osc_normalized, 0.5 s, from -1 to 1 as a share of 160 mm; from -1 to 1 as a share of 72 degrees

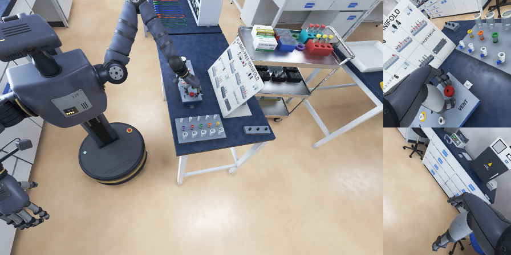R 483 -200 1035, 0 0 -100, 100 0 0, 96, tips 15 -12 123, 21 106 124, 4 106 125, -13 107 122, -28 104 102. L 264 572 874, -1 0 -100, -68 -73 1, 34, tips 15 -22 124, 24 -71 125, 6 -71 126, -10 -40 66, -21 -39 60. Base. Camera 791 104 1663, -36 36 -86, 58 81 9

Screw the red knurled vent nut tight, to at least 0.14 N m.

[0.000, 0.000, 0.000, 0.000, 0.000, 0.000, -1.00, 0.000, 0.000, 0.000, 0.000, 0.000, 0.000, 0.000, 0.000, 0.000, 0.000, 0.000, 0.000, 0.000, 0.000, 0.000, 0.005, 0.004, 0.006, 0.005, -0.002, 0.665, 0.30, 0.000, 0.000, 0.000, 0.000, 0.000, 0.000, 0.000, 0.000, 0.000, 0.000, 0.000, 0.000, 0.000, 0.000, 0.000, 0.000, 0.000, 0.000]
